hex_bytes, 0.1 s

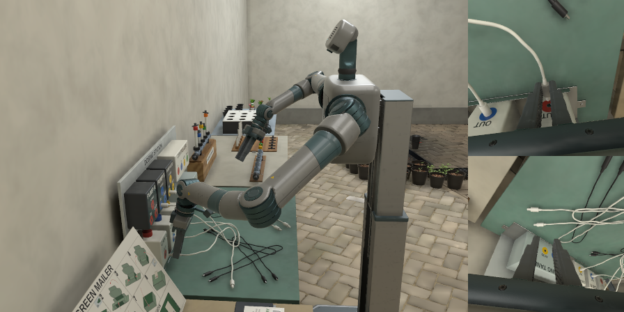R 10 692 2081, -50 81 -29, 49 0 -87, 25. L -231 828 1414, -23 97 2, -12 0 -99, 13. Base. Camera 887, -1 31 95, 100 3 0

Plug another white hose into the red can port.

800800800800800800CD77CB7FA7FF800800800FFF800800800
